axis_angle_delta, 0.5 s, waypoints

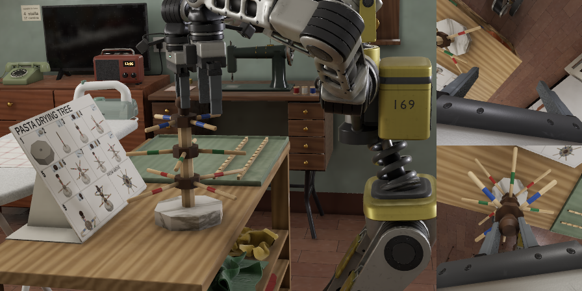R 428 93 1089, -1 0 -100, 48 -88 0, 34. L 299 345 1135, 0 0 -100, -42 91 0, 110. Base. Camera -48 1684 1391, 24 -94 -24, -97 -23 -4

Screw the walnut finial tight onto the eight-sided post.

right position: 0.0 0.0 -0.1; rotation: 0.00 -0.01 -1.00 61.5; gripper: 2.5
left position: 0.0 0.0 0.0
base: 0.0 0.0 0.0
